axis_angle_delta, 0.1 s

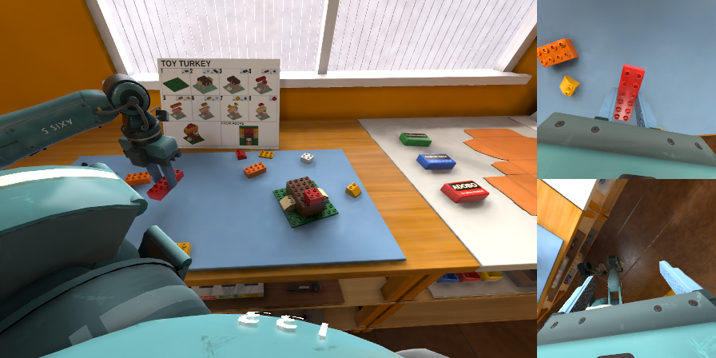R 359 -319 301, 0 0 -100, 0 -100 0, 110. L 236 486 75, 0 1 -100, 35 -94 -1, 30. Base. Head 38 41. Camera 95 52 411, 59 46 -66, 61 -79 0

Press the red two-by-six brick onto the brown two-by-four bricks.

right position: 0.0 0.0 0.0
left position: 3.9 -4.5 0.7; rotation: 0.00 0.00 -1.00 8.8; gripper: 0.0
base: 0.0 0.0 0.0
head: -0.1 0.0
